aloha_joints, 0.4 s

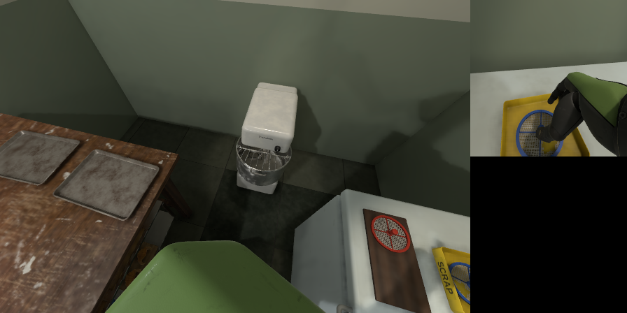R joints 28 39 60 -70 97, 558 -597 128, 41 -3 -91, -20 -98 -6, 34, tips 15 13 124, 15 80 125, 6 43 74, -10 40 66. Torso joints 856. Base. Camera 107 43 735, 45 34 -83, 60 -80 0
[0.489, 0.672, 1.044, -1.221, 1.692, 0.35, 0.015, 0.013, 0.124, 0.015, 0.080, 0.125, 0.006, 0.043, 0.074, -0.010, 0.040, 0.066, 0.856, 0.000, 0.000, 0.000]

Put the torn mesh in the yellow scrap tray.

done
